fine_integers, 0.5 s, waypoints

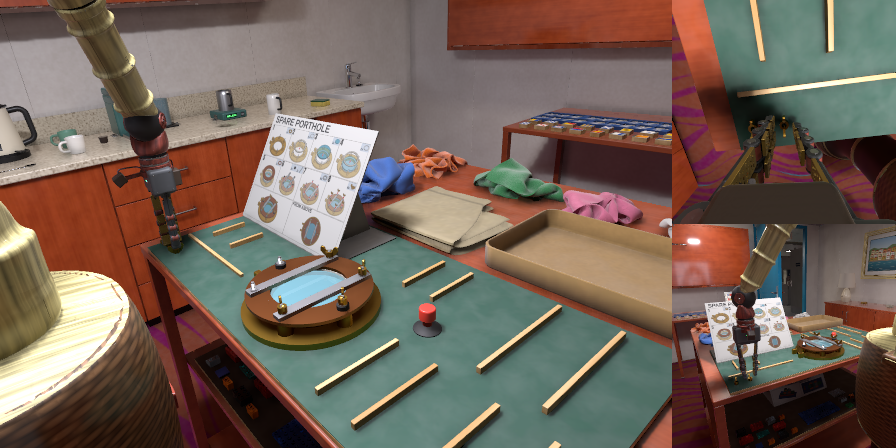R 374 462 52, 0 0 -100, -7 -100 0, 28. Base. Camera 109 -586 487, 53 75 -40, 79 -61 -8
37405,46250,5183,-31352,1175,49,2777,0,0,0

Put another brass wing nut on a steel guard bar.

37407,46206,3360,-31313,1293,54,0,-9,-6,-1
